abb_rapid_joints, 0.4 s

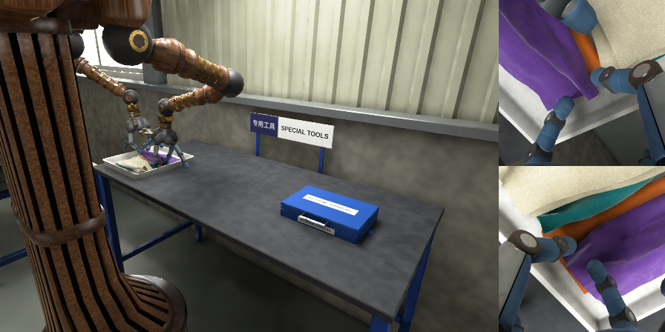R joints 0 73 -110 96 71 -63 85, 445 240 40, -5 16 -98, 96 29 0, 25, tips 0 -23 179, 146 0 157, 0 22 179, -146 0 157. L joints 83 92 -130 120 77 -46 51, 449 443 56, 4 -17 -98, -97 -23 0, 36, tips 0 28 179, 146 0 157, 0 -28 179, -146 0 158. Torso joints 419. Base. Camera -353 -1090 579, 69 63 -36, 68 -74 1
T_ROB_R: MoveAbsJ [-0.4,73.5,-110.1,96.4,71.2,-62.8,85.3], vmax, fine, tool0;
T_ROB_R: g_MoveTo 25.4;
T_ROB_R: Set_thumb [0.0,-22.6,178.7];
T_ROB_R: Set_index [146.0,0.0,157.2];
T_ROB_R: Set_middle [0.3,22.4,178.8];
T_ROB_R: Set_ring [-146.0,0.0,157.3];
T_ROB_L: MoveAbsJ [83.0,92.4,-130.4,119.8,76.9,-46.0,51.2], vmax, fine, tool0;
T_ROB_L: g_MoveTo 35.9;
T_ROB_L: Set_thumb [0.0,28.0,178.7];
T_ROB_L: Set_index [145.8,0.0,157.4];
T_ROB_L: Set_middle [0.1,-27.5,179.1];
T_ROB_L: Set_ring [-146.0,0.0,157.6];
Set_torso [419.3];
Set_base [0.0,0.0,0.0];

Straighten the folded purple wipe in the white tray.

T_ROB_R: MoveAbsJ [-0.4,73.1,-110.2,96.1,70.9,-62.7,85.2], vmax, fine, tool0;
T_ROB_R: g_MoveTo 26.2;
T_ROB_R: Set_thumb [0.0,-22.9,178.7];
T_ROB_R: Set_index [145.8,0.0,157.0];
T_ROB_R: Set_middle [0.3,23.2,179.1];
T_ROB_R: Set_ring [-146.7,0.0,157.1];
T_ROB_L: MoveAbsJ [82.9,91.6,-130.8,119.3,76.1,-45.9,51.3], vmax, fine, tool0;
T_ROB_L: g_MoveTo 35.7;
T_ROB_L: Set_thumb [0.0,28.1,178.7];
T_ROB_L: Set_index [146.2,0.0,157.0];
T_ROB_L: Set_middle [0.1,-27.7,179.0];
T_ROB_L: Set_ring [-146.0,0.0,157.8];
Set_base [0.0,0.1,0.0];
